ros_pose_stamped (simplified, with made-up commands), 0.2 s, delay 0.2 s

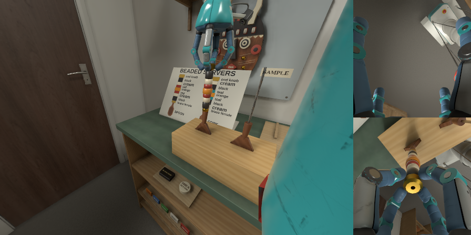R 294 -381 1091, -1 -1 -100, -23 97 -1, 26, tips 0 -20 122, 20 0 123, 0 20 123, -20 0 123. L 454 161 1274, 0 0 -100, 0 -100 0, 126, tips 0 73 123, 73 0 123, 0 -73 123, -73 0 123. Base. Head -49 26. Camera 137 -69 1103, 59 -68 -44, -75 -66 0
right_pose: {position: {x: 0.2944, y: -0.3811, z: 1.0908}, orientation: {x: 0.117, y: -0.993, z: 0.005, w: 0.004}}
right_gripper: {position: 0.0263}
right_thumb: {thumb_x: 0.0000, thumb_y: -0.0200, thumb_z: 0.1224}
right_index: {index_x: 0.0202, index_y: 0.0000, index_z: 0.1229}
right_middle: {middle_x: 0.0000, middle_y: 0.0197, middle_z: 0.1226}
right_ring: {ring_x: -0.0202, ring_y: 0.0000, ring_z: 0.1226}
left_pose: {position: {x: 0.4543, y: 0.1605, z: 1.2738}, orientation: {x: 1.000, y: -0.002, z: 0.001, w: 0.001}}
left_gripper: {position: 0.1261}
left_thumb: {thumb_x: 0.0000, thumb_y: 0.0727, thumb_z: 0.1231}
left_index: {index_x: 0.0728, index_y: 0.0000, index_z: 0.1231}
left_middle: {middle_x: 0.0000, middle_y: -0.0728, middle_z: 0.1231}
left_ring: {ring_x: -0.0728, ring_y: 0.0000, ring_z: 0.1231}
base: {forward: 0.0000, left: 0.0000, turn_left: 0.000}
head: {pan: -0.849, tilt: 0.451}

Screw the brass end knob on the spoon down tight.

right_pose: {position: {x: 0.2947, y: -0.3809, z: 1.0915}, orientation: {x: 0.540, y: -0.842, z: 0.004, w: 0.004}}
right_gripper: {position: 0.0298}
right_thumb: {thumb_x: 0.0000, thumb_y: -0.0220, thumb_z: 0.1224}
right_index: {index_x: 0.0213, index_y: 0.0000, index_z: 0.1229}
right_middle: {middle_x: 0.0000, middle_y: 0.0217, middle_z: 0.1226}
right_ring: {ring_x: -0.0212, ring_y: 0.0000, ring_z: 0.1226}
left_pose: {position: {x: 0.4544, y: 0.1606, z: 1.2738}, orientation: {x: 1.000, y: -0.002, z: 0.001, w: 0.001}}
base: {forward: 0.0001, left: 0.0000, turn_left: 0.000}
